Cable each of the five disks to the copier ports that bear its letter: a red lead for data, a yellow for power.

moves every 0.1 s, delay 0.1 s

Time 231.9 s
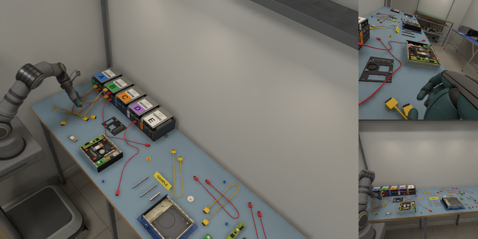C546 R393778536543589513525502403009t515524591i515555592m506537562e363695487

R505526491
R504521495
R503513498
hold
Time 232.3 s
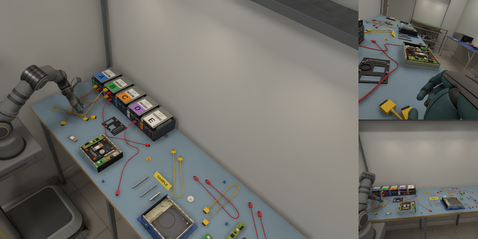C546 R394786533548587507523496403009t515524591i515555592m506537562e365700492

hold
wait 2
R504504500500501502500t500505500i500495500
R509509501499502503500
R517519501499503507500i501495500
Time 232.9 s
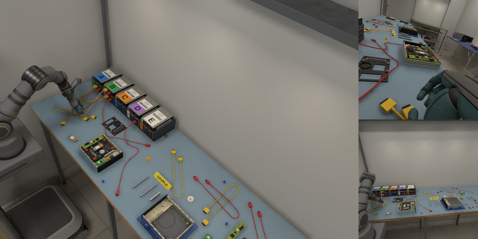C546 R395787533548588507523496403007t515525591i515554592m506537562e365701493

R522526502499503509500
R521529501499503509500
R517527501t500499500
R510520500t500500499i500497499
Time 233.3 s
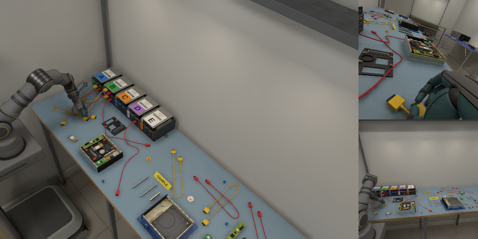C546 R400794533541591505520496402001t515529591i516549592m506537562e369706494

R505514500500500502500t500501500i499500500
R502508500500500501500t500502499i500498499
Rt500501500i500501500
Rt500501500
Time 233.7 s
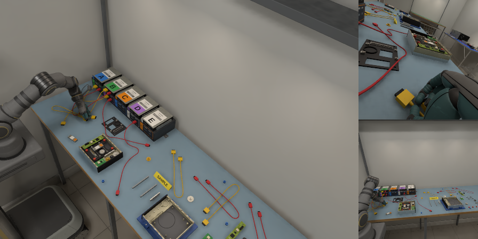C546 R402799533538592504519496402000t515529590i515548591m506537562e371710495

hold
Rt500503500i500498500
Rt499505500i500496500
Ri500496500
Rt500504500i501496500
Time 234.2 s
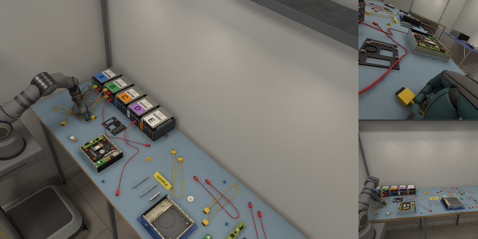C546 R402800533538592504519496402000t515533591i516546591m506537562e371711495

R501499499t500504500i501496500
R501497499i501495499
R503493500t500500499
R505487500t500504497i500496497
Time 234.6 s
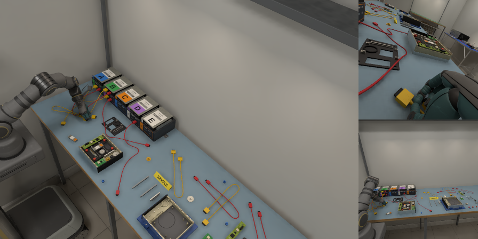C546 R402799533538592504519496402000t515533592i516544593m506537562e371711495

R507482501t501508495i501494495m500500498
R507481500t501511494i502492494m500500497
R506484500
R504489500m500500497
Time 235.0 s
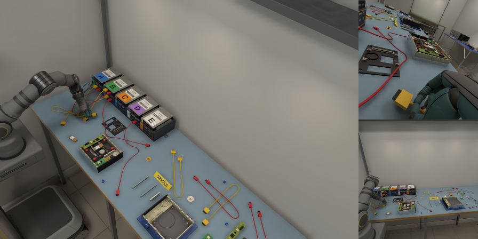C546 R404795534538592504519496402000t515533591i516544592m506537560e371709494

hold
R501497500m500500497
hold
Rm500500497
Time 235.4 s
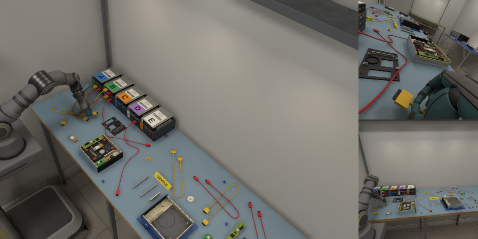C546 R404793534538592504519496402000t515533591i516544592m506537556e371707493

hold
Rm500500498
R503498500501499499500m500501498
R506496502502496498500
R514491505504491494500
R519486510506484491500e498487490
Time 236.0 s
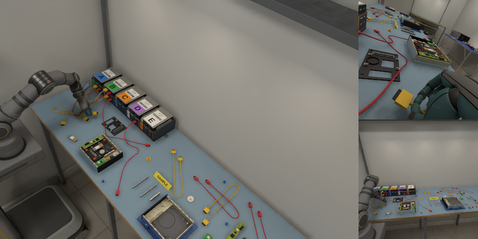C546 R405792534539592505520497402000t515533591i516544592m506538553e370707493

R520478516507477489500
R514472523507470490500
R504469528506466492500
R493469531504464494500
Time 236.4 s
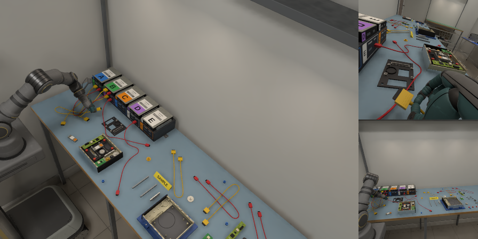C546 R411787538545587518538500408000t515533591i516544592m506538553e369702490

R483471533503463495500
R476475535502464497500
R469481537501465499500
R464486540500468500500
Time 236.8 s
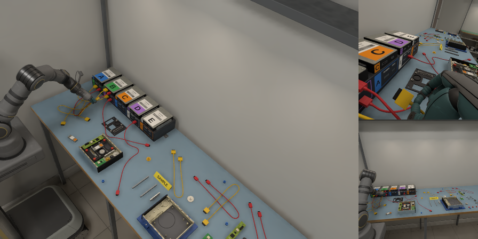C546 R407778549539584538570500428000t515533591i516544592m506538553e364694485

R459492542497473501500
R457498545495478502500
R461503548492485504500
R469506550491491506500
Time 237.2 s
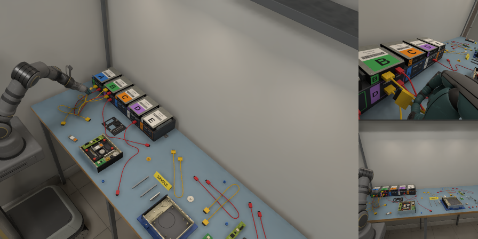C546 R395775561526585546588499453000t515533591i516544592m506538553e361692486

R484508548492498509500
R498508543494504511500
R509508536496507512500
R515507529498508511500
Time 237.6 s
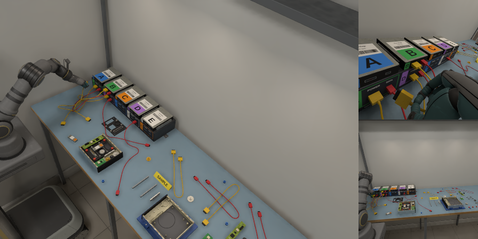C546 R388777576517590540591502458000t515533591i516544592m506538553e361700496

R515505522499507510500
R514503517500506508500
R510502511
R507501507501503503500
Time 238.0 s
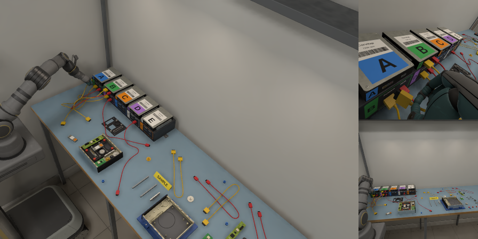C546 R392779584510592537586511451000t515533591i516544592m506538553e363710503

hold
hold
hold
hold
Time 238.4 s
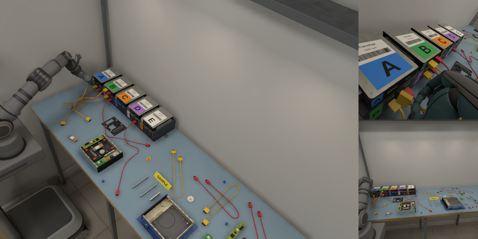C546 R393779586508592537585513449000t515533591i516544592m506538553e363712504

R501499499500500503500
R501499499501501507500
R501498499503502515500
R501498499504503522500
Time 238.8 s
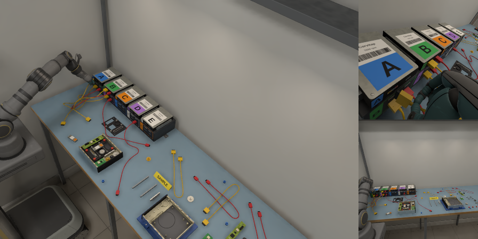C546 R393779586506593537584515449000t515533591i516544592m506538553e363712504

R501498499507504528500
R502499499509505531500
R502500498513504532500
R503500498516503532500
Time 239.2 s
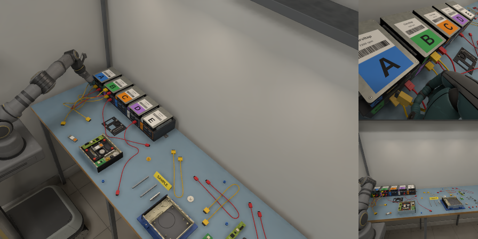C546 R393779586485589543576538447000t515533591i516544592m506538553e368714501

R502500498518502532500
R502500498519502532500
R502501499520502532500
R502501499520502531500
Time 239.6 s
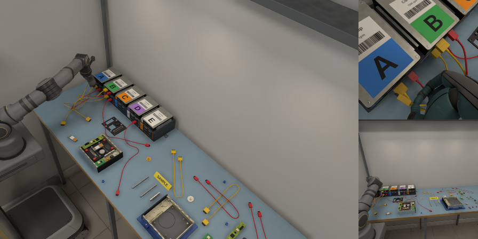C546 R392779586460572557557568454000t515534591i516544592m506538553e377718493

R502500499517502527500
R502500499514502521500
hold
hold
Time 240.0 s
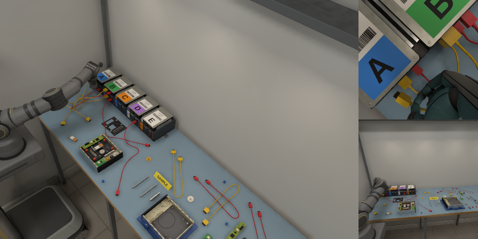C546 R392778586444546569533589468000t515534591i516544592m506538553e384725486

hold
R500499499501500501500
hold
hold
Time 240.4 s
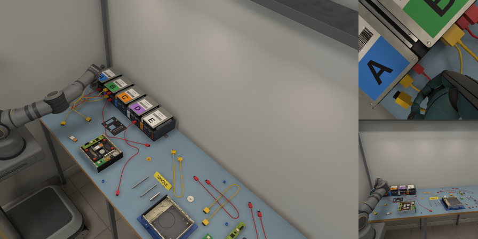C546 R392778586442540571527592471000t515534591i516544592m506538553e385727485

R500500500
R500500500499500500500
R501499500497499497500
R501498500495499493500
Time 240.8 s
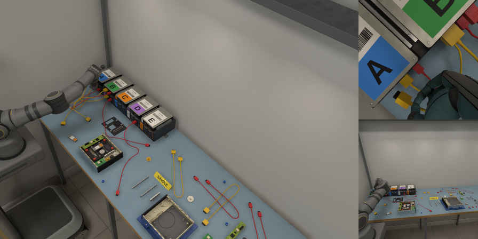C546 R392778586442539571527592472000t515534591i516544592m506538553e385727484

R502497499490497486500
R502496499485497479500
R501494499482496473500
R501493500480496469500
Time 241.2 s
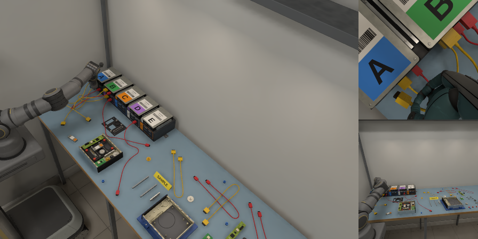C546 R393778586445551566537586465000t515534591i516544592m506538553e383724488

R502492500480497467500
R502493500480498467500
R502493500481499467500
R502494500483500469500
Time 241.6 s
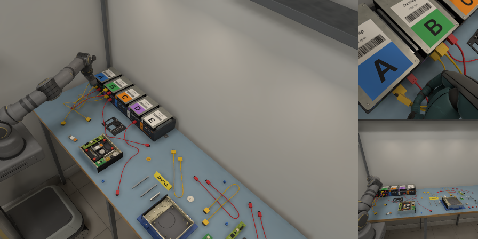C546 R394778585464578551563561451000t515534591i516544592m506538553e374717496

R502494501486500474500
R502496501490500481500
hold
R501499501497500494500
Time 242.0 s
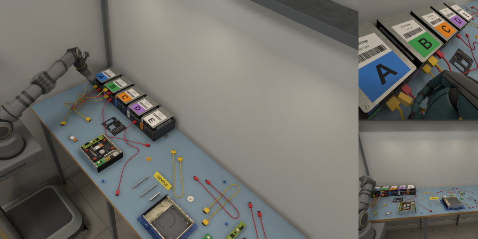C546 R395776585488592537576532444000t515534591i516544592m506538553e366716503

hold
hold
hold
hold
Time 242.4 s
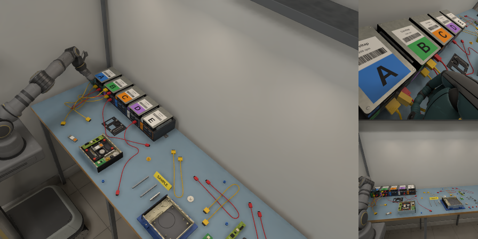C546 R395776585493594534578527443000t515534591i516544592m506538553e364716505

R501500499503501503500
R501500499506501506500
R501501498512502513500
R501502498518503518500
R500504498523504522500
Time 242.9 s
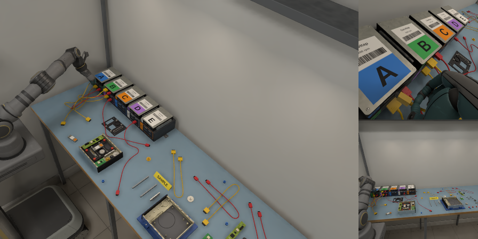C546 R395777585489592539576533444000t515534591i516544592m506538553e366715503

R500505498526505524500
R499505498528505524500
R499505498530505523500
R499505499531504522500
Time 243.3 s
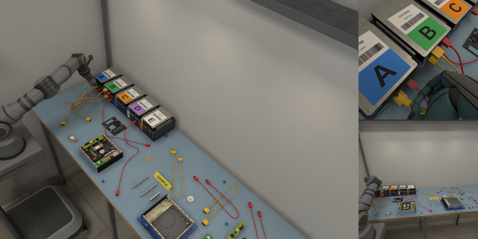C546 R395778586472575560563562453000t515534591i516544592m506538553e375713492

R499505499532504521500
R498505499532504520500
R498505499532504519500
R498504499529503516500
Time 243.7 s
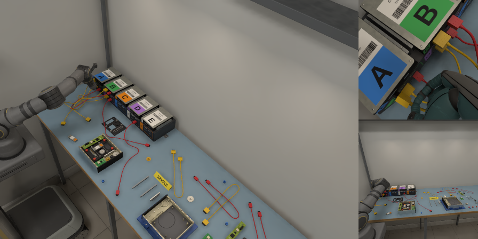C546 R394779586462544581545586474000t515534591i516544592m506538553e384717479

R499503500524503512500
R500501500516502507500
R500501500
hold
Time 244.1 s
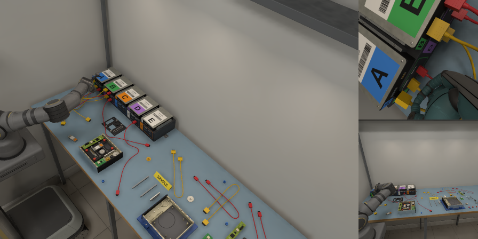C546 R393779587460515591531595498000t515534591i516544592m506538553e390726469

hold
R500500500
hold
hold
Rt501509495i502492495
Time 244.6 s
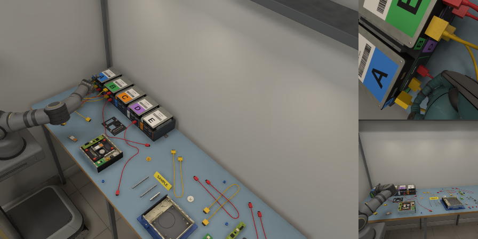C546 R393779587461512591530595500000t515534591i516544592m506538553e390727468

R501499500
Ri501493496
R502498501
R503498501t501508496
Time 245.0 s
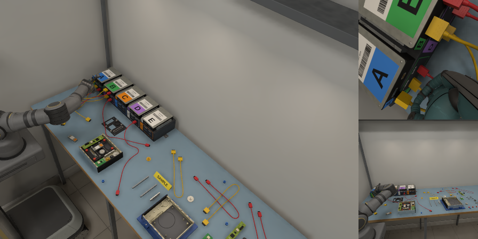C546 R393779587461512591530595500000t514534591i516544592m506538553e390727468

R503499502
R503499502
R503499501
hold
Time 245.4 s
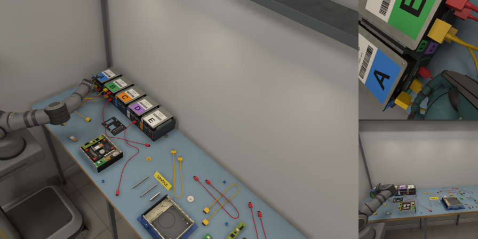C546 R394779587461512591530595500000t515534592i516544592m506538553e390728469

R502498500
hold
hold
hold
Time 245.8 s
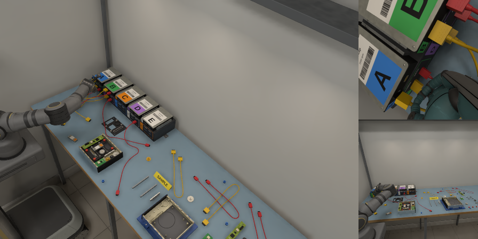C546 R395779587461512591530595500000t515534592i516544592m506538553e390728469

hold
R501500501499501501500
R502500502498502502500
R502500503495504505500
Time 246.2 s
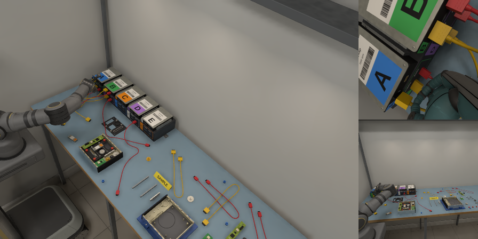C546 R395778587461512591530595500000t515534592i516544592m506538553e390728469

R503499503494505506500
R503499503494505505500
hold
hold
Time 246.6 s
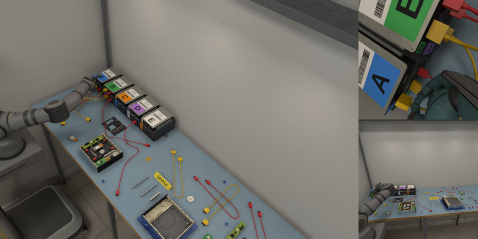C546 R395778588464515592525597493000t514534592i516544592m506538553e390727470

hold
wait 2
R503500503
R504500504
hold
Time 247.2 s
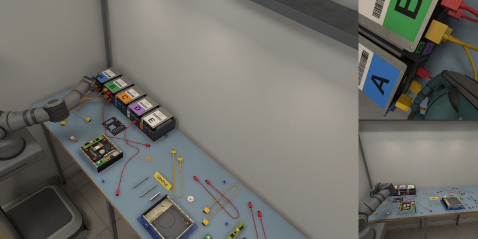C546 R395778588465516592524597492000t514534592i516544592m506538553e389726471

hold
hold
R505500504
hold
R506499505
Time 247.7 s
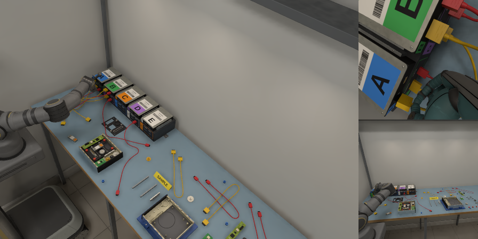C546 R395779588465516592524597492000t514534592i516544592m506538553e389726471

hold
hold
Rt501507496i501494496
Rt501506497i501495497
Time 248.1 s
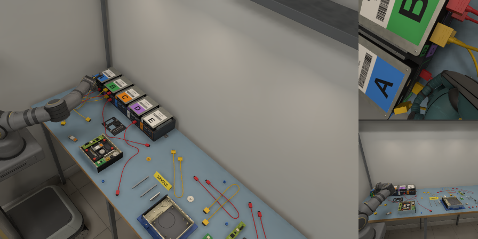C546 R396779589465516592524597492000t515534592i516544592m506538553e389727472

Rm500500501
R501500500
hold
Ri501494497
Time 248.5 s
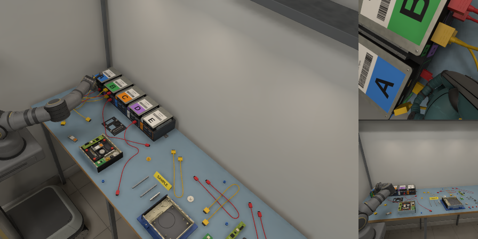C546 R396778589465516592524597492000t514534592i516544592m506538553e389727472

hold
R500500500499500500500t501507496
R499500500496500497500i501494496
R499500501492500492500m500500499
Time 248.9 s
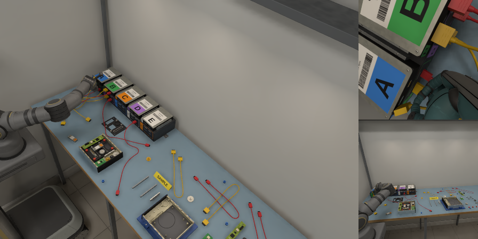C546 R396779589465516592524597492000t514534592i516544593m506538553e389727472

R498499501486500486500
R498499502481500482500
R498498502478500479500
R499498502477500477500
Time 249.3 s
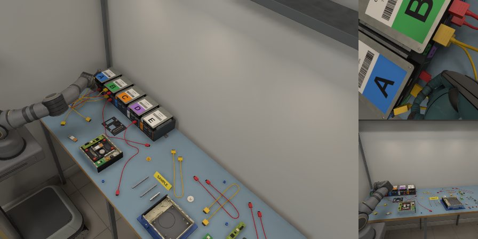C546 R396779589467530590534592481000t514534592i516544592m506538553e386721477

R499497502477500476500t501508496i501493496
R499496502477500477500
R499496502477500477500
R499496502478501477500
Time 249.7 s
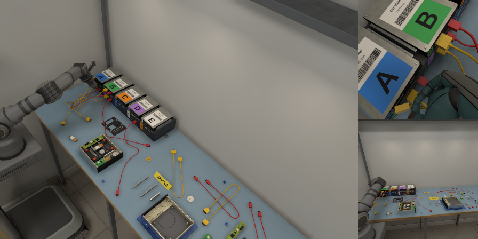C546 R396780590477557579554575461000t514534592i516544593m506538553e378713487

R499497502478501477500
R499497502478501478500
R499497502478500478500
R498498501479500479500
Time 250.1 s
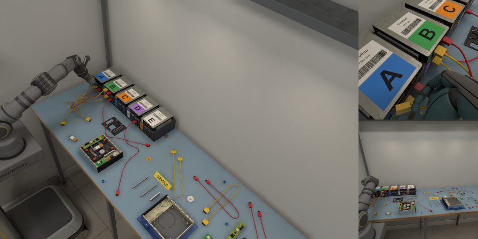C546 R396780590493577563569549447000t514534592i516544593m506538553e370711497

R498498501482500482500
R499498500486500485500
R500499500
R500499500
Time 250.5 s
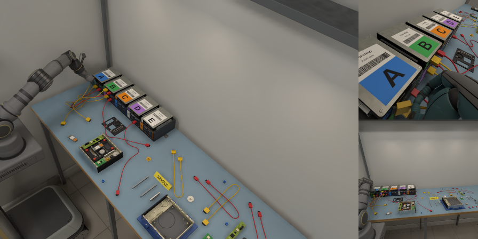C546 R396780590510588546576524439000t514534592i516544593m506538553e362715506

hold
hold
hold
hold
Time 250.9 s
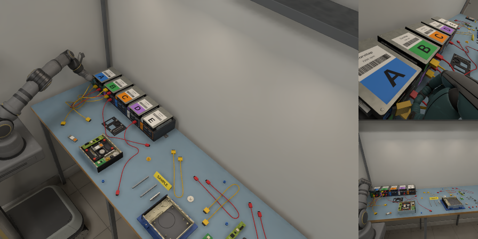C546 R396779590514589543577518439000t514534592i516544593m506538553e361716508

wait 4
R499500498t501509495i502492495
R498500496t501510494i502491494
R497500495
R496499494
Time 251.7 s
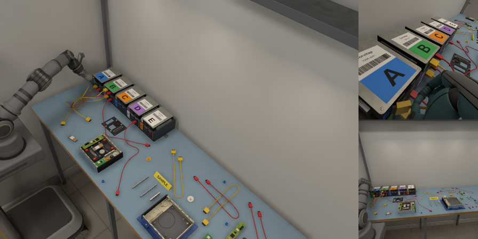C546 R396780590514589543577518439000t514534592i516544593m506538553e361716508

hold
R498499497
hold
hold
